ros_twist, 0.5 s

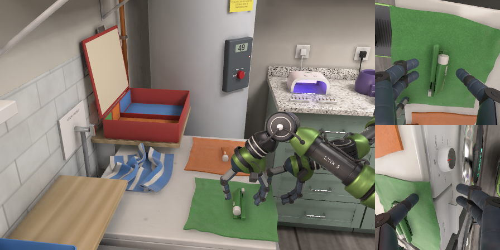R 387 -92 0, 53 0 -85, -85 1 -53, 62, tips 0 -40 146, 12 39 147, -12 39 147. L 497 36 67, 5 -1 -100, 100 4 5, 62, tips 0 40 146, 12 -39 147, -12 -39 146. Base. Camera 561 791 628, 11 -90 -42, -99 -13 1

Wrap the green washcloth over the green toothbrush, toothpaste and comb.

right_twist: {linear: {x: 0.001, y: 0.000, z: -0.001}, angular: {x: 0.00, y: 0.00, z: 0.00}}
right_gripper: {position: 0.063}
right_thumb: {thumb_x: 0.000, thumb_y: 0.000, thumb_z: 0.000}
right_index: {index_x: 0.000, index_y: 0.000, index_z: 0.000}
right_middle: {middle_x: 0.000, middle_y: 0.000, middle_z: 0.000}
left_twist: {linear: {x: 0.000, y: 0.003, z: 0.002}, angular: {x: 0.00, y: -0.01, z: -0.01}}
left_gripper: {position: 0.063}
left_thumb: {thumb_x: 0.000, thumb_y: 0.000, thumb_z: 0.000}
left_index: {index_x: 0.000, index_y: 0.000, index_z: 0.000}
left_middle: {middle_x: 0.000, middle_y: 0.000, middle_z: 0.000}
cmd_vel: {linear: {x: 0.000, y: 0.000}, angular: {z: 0.000}}
